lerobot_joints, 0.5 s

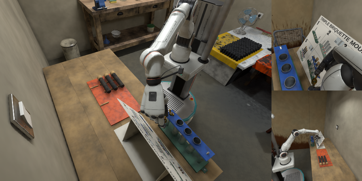R joints -17 34 74 17 57 -37, 695 342 167, -28 25 -93, 85 52 -12, 20, tips 21 39 177, 21 96 178, 10 64 89, -15 61 79, -31 60 72. Torso joints 466. Base. Camera 1067 513 782, -47 -48 -74, -74 68 3
{"j1.pos": -17.5, "j2.pos": 33.8, "j3.pos": 74.1, "j4.pos": 16.8, "j5.pos": 57.4, "j6.pos": -37.2, "grip.pos": 15, "thumb_x.pos": 21.5, "thumb_y.pos": 38.8, "thumb_z.pos": 176.5, "index_x.pos": 21.1, "index_y.pos": 95.9, "index_z.pos": 177.6, "middle_x.pos": 9.5, "middle_y.pos": 64.2, "middle_z.pos": 88.9, "ring_x.pos": -14.6, "ring_y.pos": 61.0, "ring_z.pos": 79.3, "little_x.pos": -31.1, "little_y.pos": 59.6, "little_z.pos": 71.9, "t1.pos": 465.7, "forward.pos": 0.0, "left.pos": 0.0, "turn_left.pos": 0.0}

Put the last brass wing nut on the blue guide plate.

{"j1.pos": -27.6, "j2.pos": 39.9, "j3.pos": 61.8, "j4.pos": 10.9, "j5.pos": 57.1, "j6.pos": -26.6, "grip.pos": 3, "thumb_x.pos": 22.8, "thumb_y.pos": 57.1, "thumb_z.pos": 172.2, "index_x.pos": 23.6, "index_y.pos": 79.0, "index_z.pos": 173.3, "middle_x.pos": 9.5, "middle_y.pos": 64.2, "middle_z.pos": 88.8, "ring_x.pos": -15.0, "ring_y.pos": 61.5, "ring_z.pos": 79.0, "little_x.pos": -30.4, "little_y.pos": 59.5, "little_z.pos": 71.9, "t1.pos": 465.7, "forward.pos": -0.2, "left.pos": 0.0, "turn_left.pos": 0.0}
